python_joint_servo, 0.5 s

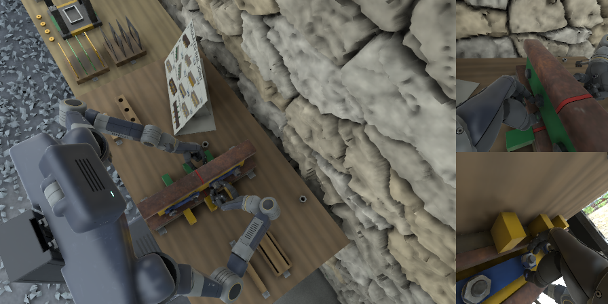R joints 32 42 -60 69 99 -104 145, 416 -11 82, -9 99 -8, -76 -12 -63, 38, tips 10 20 124, 24 73 125, 6 73 124, -10 41 59, -22 41 53. L joints 86 61 -119 121 47 -28 63, 399 101 88, 0 -70 -71, -100 0 0, 9, tips 15 -30 124, 15 -64 125, 6 -43 74, -10 -40 66, -21 -39 60. Torso joints 560. Base. Camera 178 -297 1286, 27 30 -91, 83 -55 7
right.servo_j([0.552, 0.740, -1.044, 1.198, 1.732, -1.811, 2.532])
right.gripper.move(0.038)
right.move_thumb(0.010, 0.020, 0.124)
right.move_index(0.024, 0.073, 0.125)
right.move_middle(0.006, 0.073, 0.124)
right.move_ring(-0.010, 0.041, 0.059)
right.move_little(-0.022, 0.041, 0.053)
left.servo_j([1.500, 1.071, -2.069, 2.114, 0.820, -0.489, 1.103])
left.gripper.move(0.009)
left.move_thumb(0.015, -0.030, 0.124)
left.move_index(0.015, -0.064, 0.125)
left.move_middle(0.006, -0.043, 0.074)
left.move_ring(-0.010, -0.040, 0.066)
left.move_little(-0.021, -0.039, 0.060)
torso.move(0.560)
base.move(0.000, 0.000, 0.000)

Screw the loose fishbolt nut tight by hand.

right.servo_j([0.592, 0.726, -1.049, 1.243, 1.698, -1.809, 2.500])
right.gripper.move(0.036)
right.move_thumb(0.015, 0.021, 0.124)
right.move_index(0.024, 0.072, 0.125)
right.move_middle(0.006, 0.072, 0.125)
right.move_ring(-0.010, 0.041, 0.065)
right.move_little(-0.022, 0.040, 0.058)
left.servo_j([1.497, 1.069, -2.070, 2.115, 0.820, -0.488, 1.103])
left.move_thumb(0.015, -0.030, 0.125)
left.move_index(0.015, -0.064, 0.126)
left.move_middle(0.006, -0.043, 0.075)
left.move_ring(-0.010, -0.040, 0.067)
left.move_little(-0.021, -0.038, 0.059)
